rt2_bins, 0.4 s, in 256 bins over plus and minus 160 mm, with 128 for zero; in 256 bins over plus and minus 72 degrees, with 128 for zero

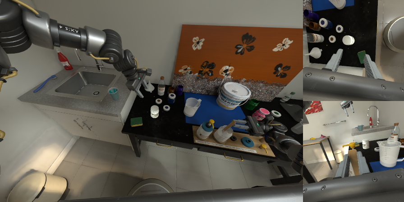R 437 -536 204, 25 97 -1, 97 -25 6, 21. L 574 17 370, 15 -34 -93, -85 43 -29, 55. Base. Head -3 46. Camera 131 -5 748, 69 -4 -72, -5 -100 0

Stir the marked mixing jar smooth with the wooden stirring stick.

0 118 128 129 128 141 128 222 128 128 128 128 128 128 127 128 128 128 128 128
